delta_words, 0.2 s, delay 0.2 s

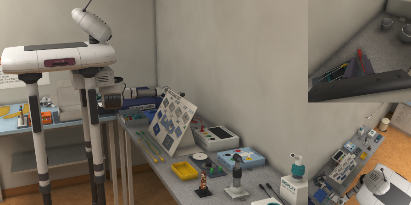R 209 790 2244, 68 70 -22, -31 -1 -95, 22. Base. Camera 836, -1 29 96, 100 3 0

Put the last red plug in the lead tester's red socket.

R right 7 down 7 near 3 tipaway 0 B500500500
